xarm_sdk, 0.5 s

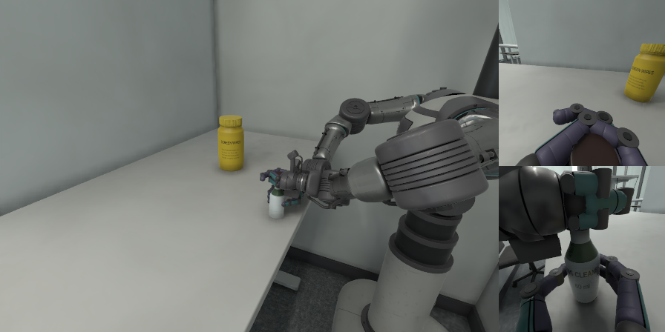R 354 237 40, 30 94 -14, 95 -30 0, 26, tips 0 -18 94, 8 19 98, -8 20 98. L 407 241 98, 100 0 -4, 0 -100 -1, 0, tips 0 -17 71, 8 22 33, -8 22 34. Camera 206 709 336, 39 -83 -39, -90 -43 2
right.set_servo_cartesian([353.9, 237.0, 40.3, -179.9, -82.1, 72.2])
right.set_gripper_position(267)
right.move_thumb(0.0, -17.9, 94.4)
right.move_index(7.6, 19.4, 97.6)
right.move_middle(-7.6, 19.7, 97.5)
left.set_servo_cartesian([406.6, 241.2, 98.4, -167.5, -87.8, -12.6])
left.set_gripper_position(0)
left.move_thumb(0.0, -17.3, 70.7)
left.move_index(7.6, 22.1, 33.4)
left.move_middle(-7.6, 21.8, 34.4)

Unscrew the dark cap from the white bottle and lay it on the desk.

right.set_servo_cartesian([356.3, 236.8, 40.1, -179.2, -82.1, 70.7])
right.set_gripper_position(115)
right.move_thumb(0.0, 12.4, 77.6)
right.move_index(7.6, -11.4, 80.9)
right.move_middle(-7.6, -12.3, 80.6)
left.set_servo_cartesian([401.5, 257.7, 98.0, -163.5, -87.7, 2.5])
left.move_thumb(0.0, -14.9, 63.7)
left.move_index(7.6, -1.0, 13.5)
left.move_middle(-7.6, -1.2, 13.4)
